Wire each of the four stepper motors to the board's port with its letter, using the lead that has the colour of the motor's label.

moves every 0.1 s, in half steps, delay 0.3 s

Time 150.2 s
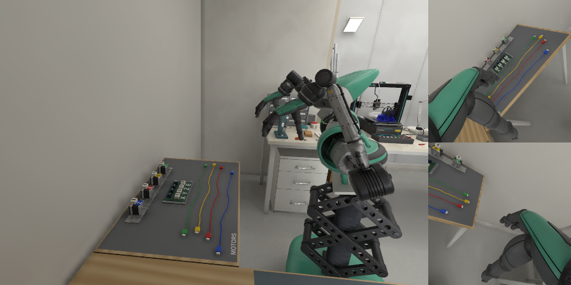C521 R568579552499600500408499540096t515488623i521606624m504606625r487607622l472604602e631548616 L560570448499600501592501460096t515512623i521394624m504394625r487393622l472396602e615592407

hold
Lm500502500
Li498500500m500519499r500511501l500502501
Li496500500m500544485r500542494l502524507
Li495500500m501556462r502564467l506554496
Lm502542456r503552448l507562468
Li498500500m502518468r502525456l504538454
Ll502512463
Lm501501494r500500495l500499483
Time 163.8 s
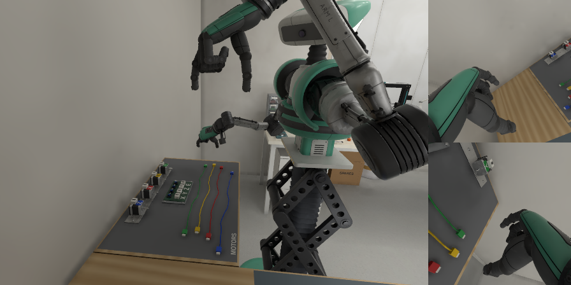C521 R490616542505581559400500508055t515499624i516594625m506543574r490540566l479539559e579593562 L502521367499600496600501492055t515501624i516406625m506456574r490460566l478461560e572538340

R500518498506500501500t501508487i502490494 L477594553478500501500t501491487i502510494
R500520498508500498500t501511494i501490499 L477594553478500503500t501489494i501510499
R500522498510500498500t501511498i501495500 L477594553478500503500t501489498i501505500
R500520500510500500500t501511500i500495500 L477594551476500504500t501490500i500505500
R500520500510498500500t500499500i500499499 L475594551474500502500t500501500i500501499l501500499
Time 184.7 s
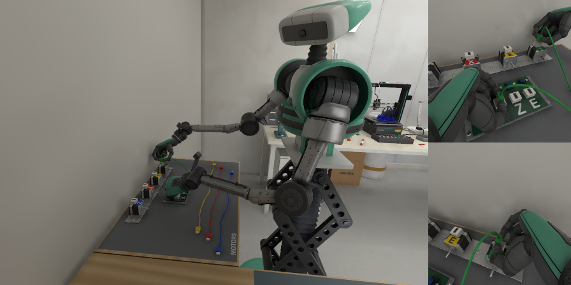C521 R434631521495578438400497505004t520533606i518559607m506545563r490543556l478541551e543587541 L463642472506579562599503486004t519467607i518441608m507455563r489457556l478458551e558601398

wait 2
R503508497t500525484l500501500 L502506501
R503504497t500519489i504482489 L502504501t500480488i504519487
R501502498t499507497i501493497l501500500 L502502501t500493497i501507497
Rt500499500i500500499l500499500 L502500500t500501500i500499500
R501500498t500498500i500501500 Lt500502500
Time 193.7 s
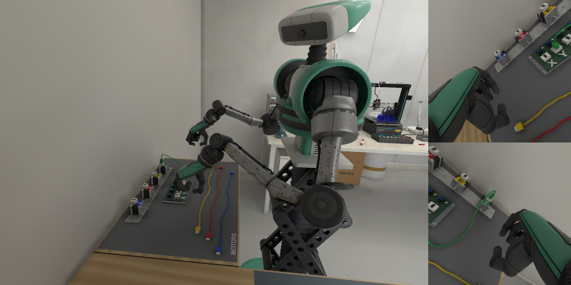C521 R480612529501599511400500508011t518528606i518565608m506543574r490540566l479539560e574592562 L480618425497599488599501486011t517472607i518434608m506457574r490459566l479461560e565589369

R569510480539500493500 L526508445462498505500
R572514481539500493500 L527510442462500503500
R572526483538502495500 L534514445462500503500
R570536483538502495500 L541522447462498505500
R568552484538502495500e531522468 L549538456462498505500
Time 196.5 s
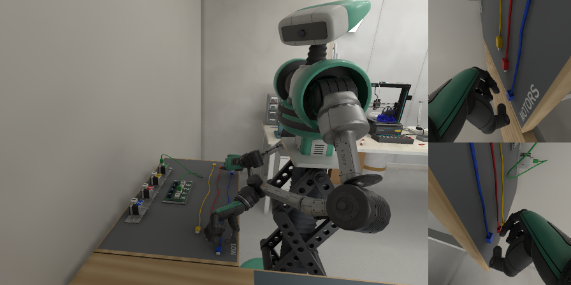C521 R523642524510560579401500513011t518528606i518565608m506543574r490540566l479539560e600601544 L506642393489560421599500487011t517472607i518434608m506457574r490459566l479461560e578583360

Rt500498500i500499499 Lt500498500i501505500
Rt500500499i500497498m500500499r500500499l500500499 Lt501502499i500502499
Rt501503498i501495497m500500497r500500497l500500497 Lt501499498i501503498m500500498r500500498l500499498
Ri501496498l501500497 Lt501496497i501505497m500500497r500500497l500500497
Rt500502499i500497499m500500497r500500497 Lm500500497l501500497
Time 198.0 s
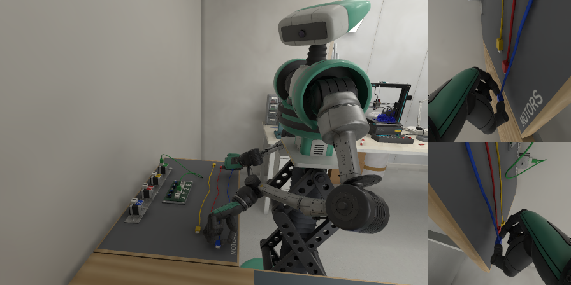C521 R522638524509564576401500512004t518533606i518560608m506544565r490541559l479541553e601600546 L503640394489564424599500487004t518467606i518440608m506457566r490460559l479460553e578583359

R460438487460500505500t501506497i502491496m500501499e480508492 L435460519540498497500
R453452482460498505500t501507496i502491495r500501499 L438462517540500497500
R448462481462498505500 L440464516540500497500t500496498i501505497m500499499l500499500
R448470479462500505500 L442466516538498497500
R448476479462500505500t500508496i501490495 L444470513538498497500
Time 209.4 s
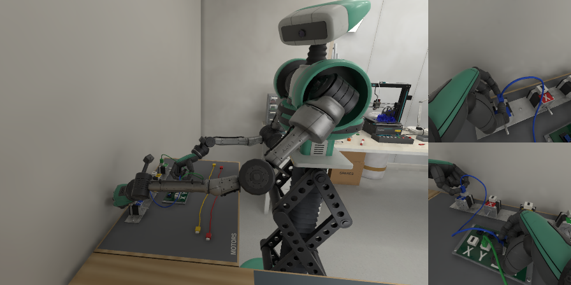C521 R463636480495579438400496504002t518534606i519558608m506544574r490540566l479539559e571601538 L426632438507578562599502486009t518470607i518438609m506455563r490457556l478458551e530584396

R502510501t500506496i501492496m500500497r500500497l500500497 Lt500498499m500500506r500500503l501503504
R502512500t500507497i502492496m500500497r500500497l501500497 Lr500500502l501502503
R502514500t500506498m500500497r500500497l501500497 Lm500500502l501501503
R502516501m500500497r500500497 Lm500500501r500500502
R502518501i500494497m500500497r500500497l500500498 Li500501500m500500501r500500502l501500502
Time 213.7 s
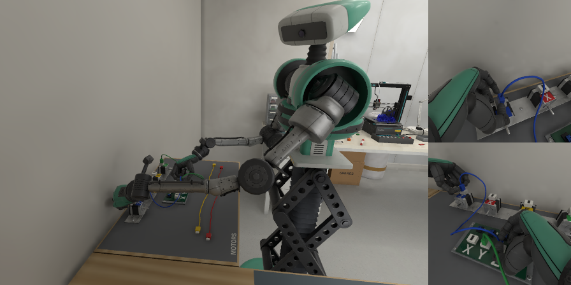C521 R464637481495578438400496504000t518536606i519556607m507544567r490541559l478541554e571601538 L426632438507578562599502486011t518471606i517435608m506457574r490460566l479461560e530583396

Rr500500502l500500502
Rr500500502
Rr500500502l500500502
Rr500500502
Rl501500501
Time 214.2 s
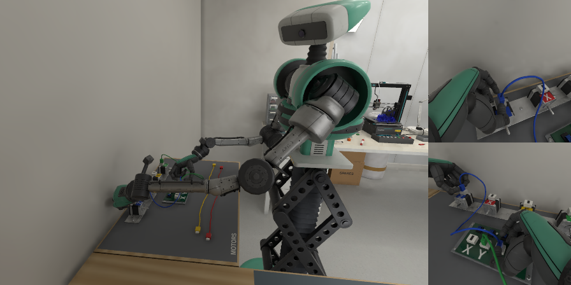C521 R464637481495579438400496504011t518528607i517565608m507544574r490540564l478539558e571601538 L426632438507578562599502486011t518471606i517435608m506457574r490460566l479461560e530583396

R501494506 L499490494
R502478518 L498476482
R506458534502500500500 L500460465498500500500
R510440543504500499500 L507446451494500501500
R519428547512500499500 L516434445486500501500
R527418547524500498500 L528428444476498502500
R534422548534500496500 L543438449468498503500
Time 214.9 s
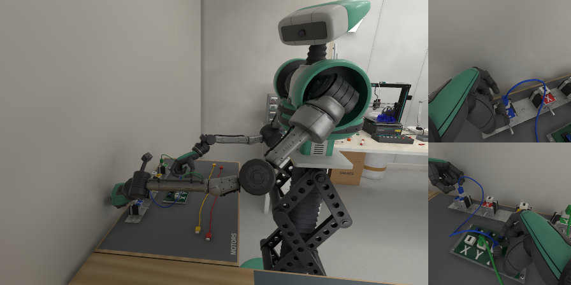C521 R464632484495579439400496504011t518528607i518565608m507544574r490540566l479539560e572601541 L426628435507578562599502486011t518471606i517435608m506457574r490460566l479461560e530583393

R537436551536502496500 L560456459464500504500e545492428
R540456554538502497500 L569474471464500502500
R541474554538500497500 L570486482464500502500
R541486554538500495500 L569494488464500502500
R539496552538500495500 L568500490462500503500
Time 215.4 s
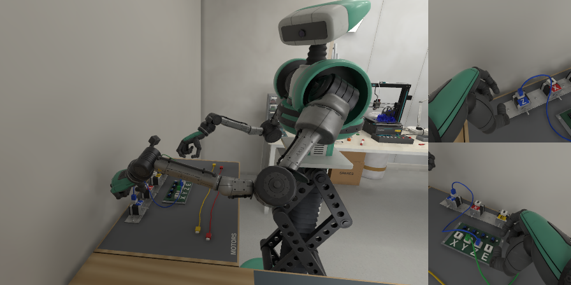C521 R472614498496590457400497504011t518528607i518565608m507544574r490540566l479539560e573598551 L435613421503590543599502487011t518471606i517435608m506457574r490460566l479461560e539582377

R537500551538500495500 L566502493462500503500
R536502549538500495500 L564504493462500503500
R536502549538502495500 L562502492464498502500
R536504547538502495500 L562502492464498502500
R536504547538502497500 L562504494462500503500
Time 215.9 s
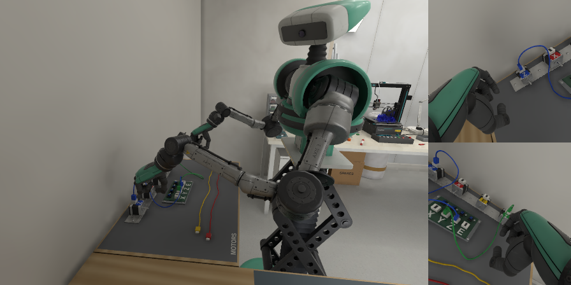C521 R482611513498599490400498505011t518528607i518565608m507544574r490540566l479539560e575594560 L453612416500599510599501488011t518471606i517435608m506457574r490460566l479461560e549580365

R536504547538500497500 L562504492462500503500
R536504549538500495500 L562504492462498503500
R538504549538502495500 L564504491462498503500
R539504550538502495500 L564506493464498502500
R539506552538502495500 L566508493464498502500
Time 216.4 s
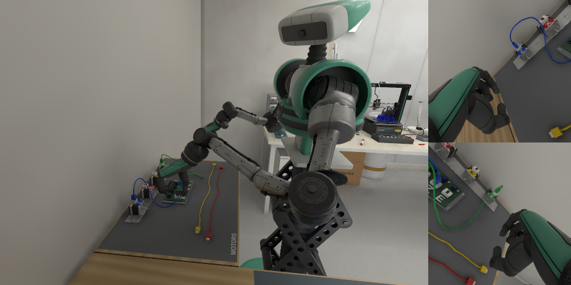C521 R491612527500597524400499506011t518528607i518565608m507544574r490540566l479539560e578589567 L469613413497597477599501488011t518471606i517435608m506457574r490460566l479461560e554578361

R537516553538502497500 L565520495461500501500
R535532551538502497500 L562536502461500501500
R524552542538502495500 L546556512462498503500
R507574521536502496500 L523574521464498502500
R494584501532500497500 L503580528468498503500
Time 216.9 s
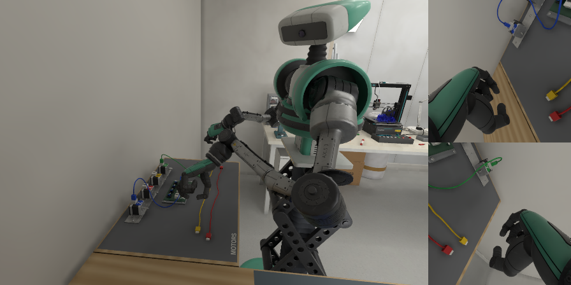C521 R502613541504584555400500508011t518528607i518565608m507544574r490540566l479539560e583584574 L486614410494584446599500490011t518471606i517435608m506457574r490460566l479461560e557579361

R485578489526500498500 L490574529474500502500
R484562485518500498500e477526464 L487560524482500502500
R487548487510500500500 L490546519
R492530492 L495530512498500500500
L499514504
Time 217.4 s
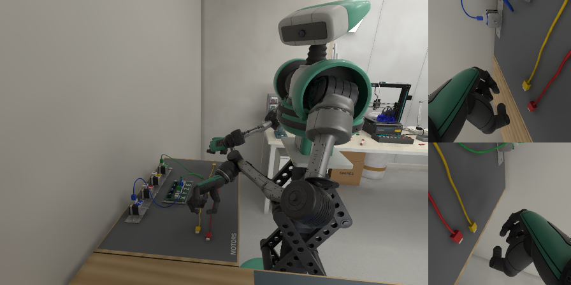C521 R503630547507564577400500509011t518528607i518565608m507544574r490540566l479539560e582588569 L491631414493564423600500491011t518471606i517435608m506457574r490460566l479461560e556590373

hold
hold
R500500500
hold
hold
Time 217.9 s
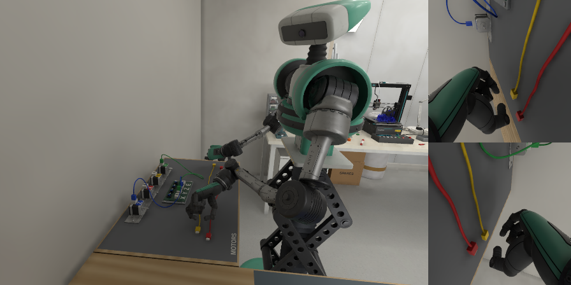C521 R501637545507560580400500509011t518528607i518565608m507544574r490540566l479539560e580591565 L489638416493560421600500492011t518471606i517435608m506457574r490460566l479461560e555592378

R500502498 L502498500
hold
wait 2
R496510507500498500500 L494510493e493496497
R491524512 L489524488498500500500
R490532511 L489534488
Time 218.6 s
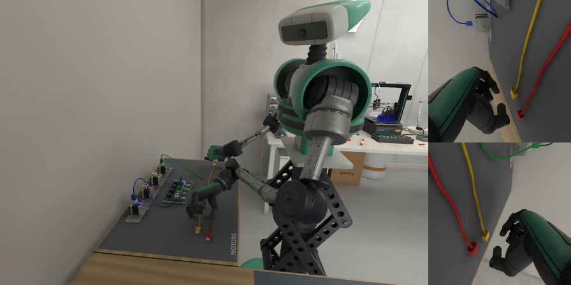C521 R501638545507560580400500509011t518528607i518565608m507544574r490540566l479539560e580591565 L490638416493561421600500491011t518471606i517435608m506457574r490460566l479461560e555592378

R493534506t500503500i500497500 L492536494t500498500i500503500
R497528503t500505500i501495500 L497530497t500495500i501505500
R500520500i501495500 L500520500
Ri501495500 L500510500i501505500
Rt500500499i500499499 Lt500501500i500501500
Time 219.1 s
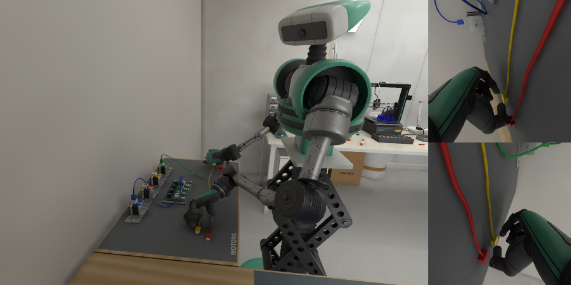C521 R499644547507560580400500509009t518529607i518564608m507544574r490540566l479539560e579592564 L487645414493560420600500492009t518471606i518436608m506457574r490460566l479461560e555592379

Ri500498498r500500499 Lt500500499i500503499r500500499l500500499
Rt501502497i500496497m500500497r500500497l500500497 Lt501498498i501505497m500500497r500500497l500500498
R500500500t501501499i500497499 Lt501495498i501506497l501500497
Rt501502499m500500497r500500497 Lm500500497r500500497
Ri501497500m500500497r500500497l500500498 Lt500495498i501506497m500500497r500500497l501499497
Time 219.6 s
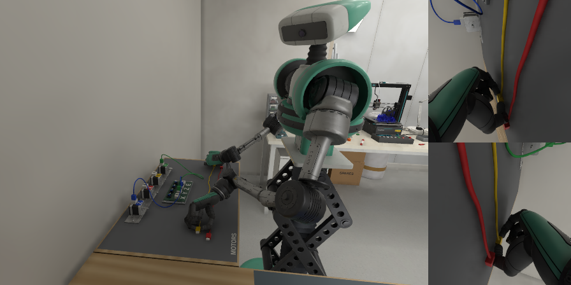C521 R499646547507560580400500509005t517532606i518560607m507544574r490540566l479539559e579592563 L487647414493560420600500491005t517468606i518439608m506457574r490460566l479461559e555593379

Rm500500497l501501498 Lt500496499i501506498m500500497
R500498500i501496499m500500497r500501497l501501498 L500496500t500495498i501507497m500500497r500500497l500500498
R500482500498500499500t501502499i500495498m500500497l500501498 L500480500m500500497r500499497l500500498
R500462500496500499500m500500497r500501497l500500498 L500458500502500500500t501496498i501506497m500500497l500500498
R499440502488500501500m500500497l500500498 L500434498510500500500t500497499i501505498m500500497r500499498l500499498
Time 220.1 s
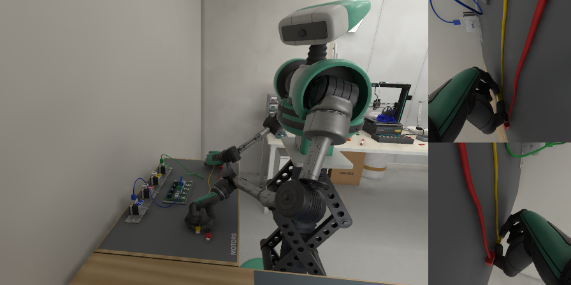C521 R499646547507560580400500508004t517533606i519560608m507544569r490540561l479540555e580592563 L488647414493560420600500491004t518467606i518440608m506457569r490460561l479460555e555593379

R499426504478500503500i501496498m500501498r500501498l500501498 L498416499518500498500r500499498l500499498
R498418500470500503500t500503498e510466543 L491404504526500498500m500499498e492474465
R493420496466500504500t500504498i501495497m500501499r500501499l500501499 L481404515534500498500t500496498i501506497r500499499l500499499e486476475
R486428491464502504500t500505498i501493497r500501499 L467416526536498498500t500495497i501507496r500499499l500499499e480486492
R482440486464502502500t500506497i501493496m500500499l500500499 L457434537536500498500t500494497i501508496m500499499
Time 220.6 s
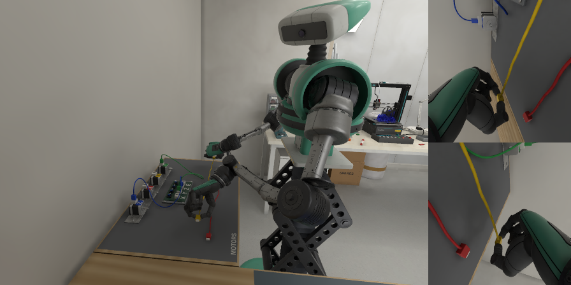C521 R499633547506569572400500508004t518533606i518560608m507544564r490541558l478541552e581589568 L487632414494567426600500491004t518467606i518440608m506457564r490459557l478459552e555590374

R477450479464500502500t500503499i501495498m500500499r499501499 L451454544536500498500t500497498i501505497r499499499
R471456474464500504500t500502499i501496498 L447466547538500497500i501505498
R470462470464502504500 L447476547538500497500
R470470468464502504500 L449478545538500497500
R467478467464500504500 L451480544538500497500t500496498i501506497
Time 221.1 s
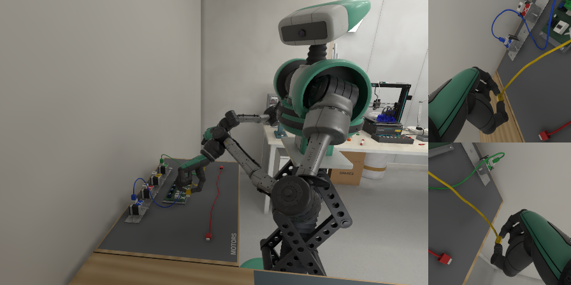C521 R496619543504587549400500508005t518533606i518560608m507545563r490543557l478542551e582583574 L479616423495586449600501491005t517467606i518440608m506455563r490458556l478458551e550587373

R467484467464500504500 L451482544539500499500t500495497i501507496
R469488464464500504500 L451486546539500499500t501494497i502508496r500499500
R470492462464500504500 L454490548537500500500t501493496i502509495
R470498462464500504500 L454492550537500500500t501492496i502510495
R472502461464500504500 L457498551538500497500
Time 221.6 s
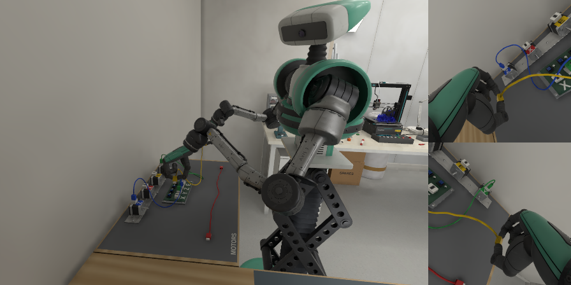C521 R486612532500599516400499509005t518533606i518560608m507545563r489543556l478542551e579586571 L464611437498599485600501492005t517467606i518440608m506455563r490458556l478458551e545589381

R474508459464502504500 L457502553538500497500
R474512459464502504500 L456504556539500499500
R473520457464500504500 L455508560537500500500
R475524455464500504500 L455512564537500500500
R475530455464500504500i501495497m500500501 L453516571539500499500
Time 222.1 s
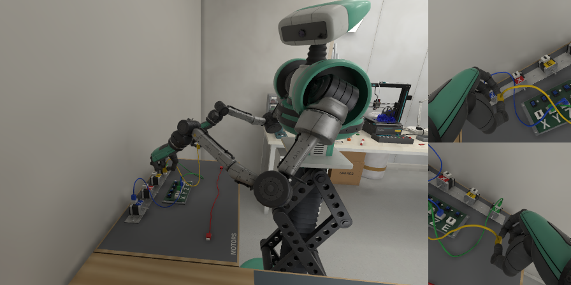C521 R479612520497599483400499509005t518533606i518560608m507545563r489543556l478542551e577590565 L453610452500598518600501492005t518467606i519440608m506455563r490457556l478458551e541591390

R473536455464502504500t500504498i501494497 L450518575539500499500e478494546
R471548454466502504500t500503498i501495497 L448528578534500498500e467480533
R471556454468500505500i501494497m500500499 L451536573529500499500e458470520
R472558461476500504500t500505498 L460544559516498500500e459468516
R477554471486500503500t500506497i501492496 L469546544508498500500e469474524
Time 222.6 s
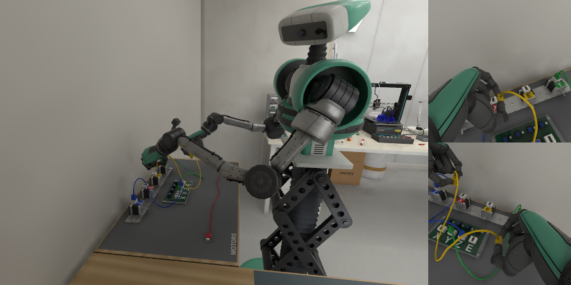C521 R472619508494588453400499510005t518533606i518560608m507545564r489543556l478542551e578595557 L440613471502586550600502492005t518467606i519440608m506455563r490457556l478458551e537591402

R482544477i501492495 L478542530
R490534484t500507497i501491495 L487534522
R496518493500502500500t500506497i502492495 L495520512
Rt500503498i501495497 Lt500495497i501507496
R500500500t500502499 Lt500497499i500505498
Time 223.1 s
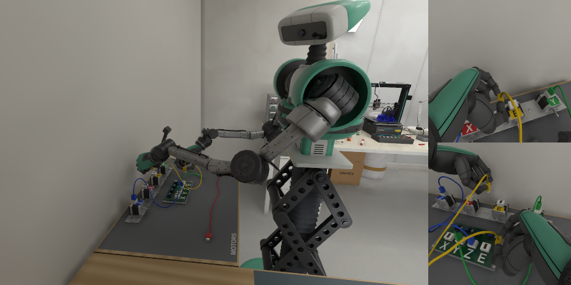C521 R465633499493580440400498509005t518533606i518560608m507545563r489543556l478542551e575599549 L431623484503580560600502493005t518467606i519440608m506455563r490457556l478458551e527584409

hold
Rm500500501
Lt500497498i501505497m500500501
R501500494 L501502506
R498504482500498500500 L502506516500500502500
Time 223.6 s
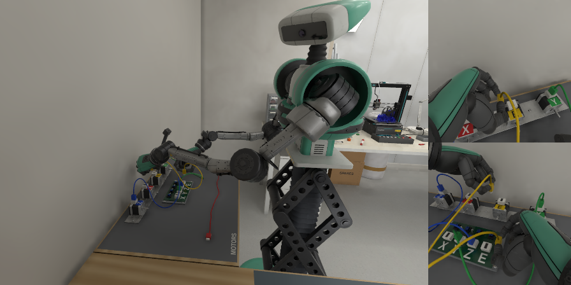C521 R465634498492580440401498510005t518533606i518560608m507545563r489543556l478542551e575599548 L431625485502580560600502493005t518467606i518440608m506455563r490457556l478458551e527583411

R497508472 L502510526502500501500
R497510468499496502500 L501512533504502501500
R497512470 L503514528504502501500
R499514480 L503514520
R500512490 L502514508
R501512496 L501512504
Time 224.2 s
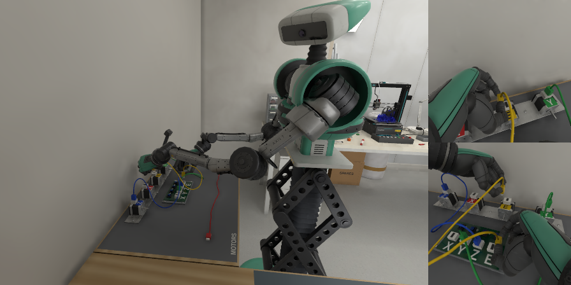C521 R465635494493580440400498509005t518533606i518560608m507545564r489543556l478542551e574600545 L431626489502580561600503493005t518467606i518440608m506455564r490457556l478458551e527583415

R500510498 L500510502
R502510500 L500510500
R502508500 L500508500
Rt499503498
Rt499504498i501494497 Lt500496498i501506497
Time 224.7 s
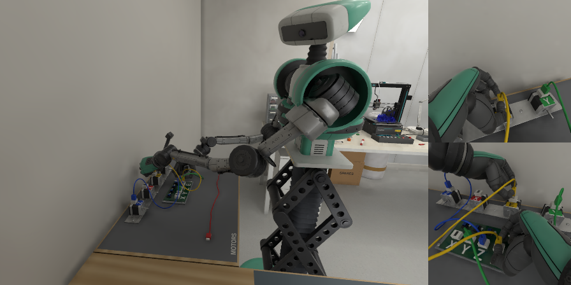C521 R464639490493579439400497508005t518533606i518560608m507545564r489543556l478542551e573600543 L431630493502579562600504492005t518467606i518440608m506455564r490457556l478458551e527583417

Rt499505498i501493497m500500499 L500504500500500500500t500495498i501507497m500500499
Rt500506497i502492496 Lt500494497i501508496
R500506500500498498500t501513494i503486492m500500501r500500501l501500501 Lt501488494i503514492m500501500r500500501l501500501
R500506500500494498500t502521488i505479486 L500506500500504500500t502480488i505520486m500501501
R502506500502490500500t503523486i505477484m500500501 L500506500500508500500t503476485i506523483m500500501
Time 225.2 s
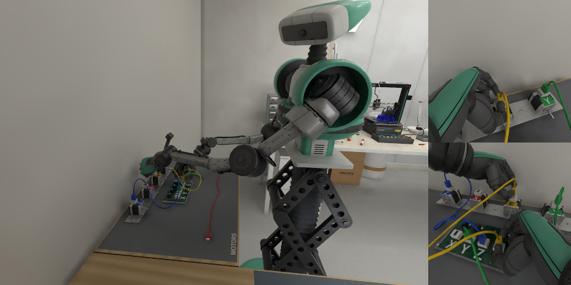C521 R464639490492579439400497508005t518533606i518560607m507545563r489543556l478542551e573600543 L431631493502579562600504492005t518467606i518440608m506455564r490457556l478458551e527583418

R502508500502490500500t502524485m500500499r500500499 L500508500500508500500i506524483r500500499l500500499
R502510500500492498500i505476484l500500499 L500510500500506498500m500499499
R502512500
R501514498 L500514502
R503516497 L502516501
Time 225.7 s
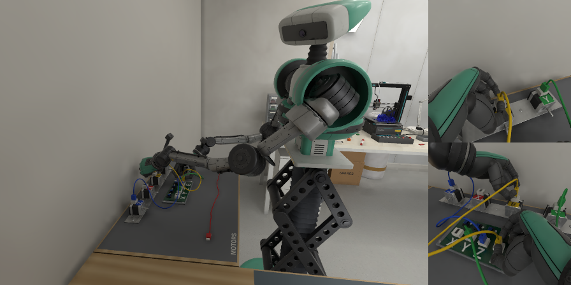C521 R464639490496579439400497503005t518533606i518559607m507545564r490543557l478542552e572599545 L431631493504578562599505488004t519467606i518440608m506455564r490457557l478458552e526582418

R503518497 L502516501
R503522497 L503518503
L503518503
R503520495
hold
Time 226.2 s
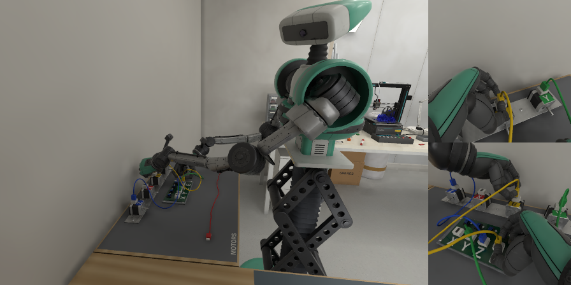C521 R464640490496579439400496501004t518533606i519559608m507545563r490543556l478542551e571599545 L431631493505578562599505487005t519467606i518440608m506455563r490457556l478458551e525581418

Rt502525484
hold
hold
R503520495
R503522495
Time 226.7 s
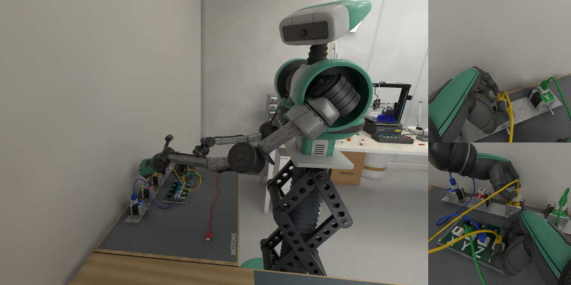C521 R464640490496579439400496501004t519533606i519559608m507545563r490543556l478542551e571599545 L431632493505578562599505487005t519467606i518440608m506455563r490457556l478458551e525581419

R503524495 Lt501476484
hold
R502514500 L502512501
R502516500
hold
hold
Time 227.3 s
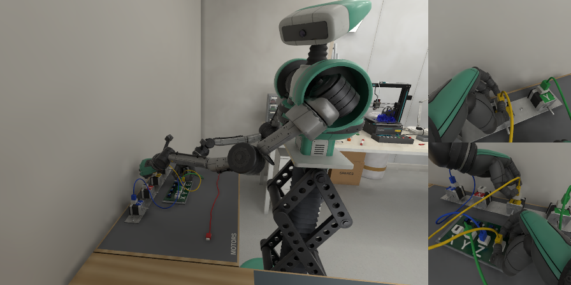C521 R464641490497579439400497501004t519533606i519559608m507545563r490543556l478542551e571599545 L431632493505578562599504487005t519467606i518440608m506455563r490457556l478458551e525581419

R502510500 L500508502
R502506500t501519489i503481488 L500502502
R502504501t500507497i501493497 L500500502
R502500501t500499500i500501500 L500498502
Rt500498500
R502500500t500497500i500502500 Lt500477485i505523484
R502496500t500497500i500502500 Lt499481488i504519487m500500499r500499499
